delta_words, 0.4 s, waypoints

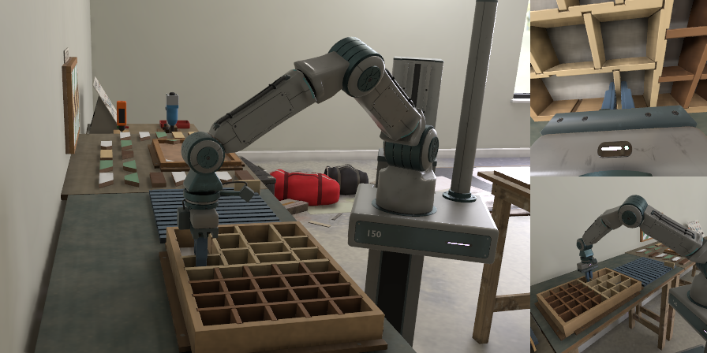R -105 469 1055, 0 100 0, 26 0 -97, 8. Base. Camera 502, 1 26 96, 100 -5 0

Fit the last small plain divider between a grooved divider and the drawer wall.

R up 6 open 13 B500500500
